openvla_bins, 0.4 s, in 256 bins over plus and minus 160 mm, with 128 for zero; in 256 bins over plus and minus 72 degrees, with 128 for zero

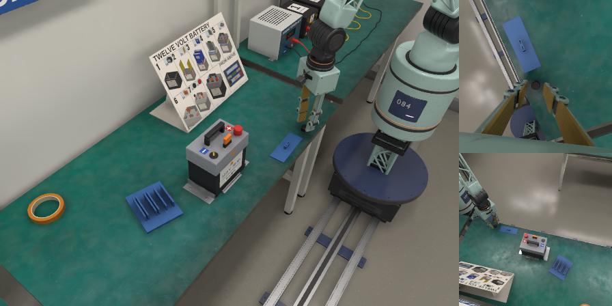R 283 -120 1353, -3 69 72, -42 -67 62, 46. Base. Camera 932, 3 -69 -72

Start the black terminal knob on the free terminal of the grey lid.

127 137 137 128 128 128 67 128 128 128
